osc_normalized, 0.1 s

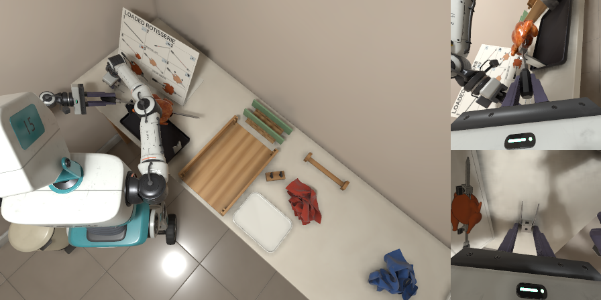R 656 39 19, 21 31 -93, -83 56 0, 41. L 528 16 88, 23 -92 -32, -63 11 -77, 27. Base. Camera -128 -398 1286, 32 -9 -94, -2 -100 9

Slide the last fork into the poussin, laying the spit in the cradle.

[0.000, 0.000, 0.000, 0.000, 0.000, 0.000, 0.99, 0.000, 0.000, 0.000, 0.000, 0.000, 0.000, 1.00, 0.000, 0.000, 0.000]
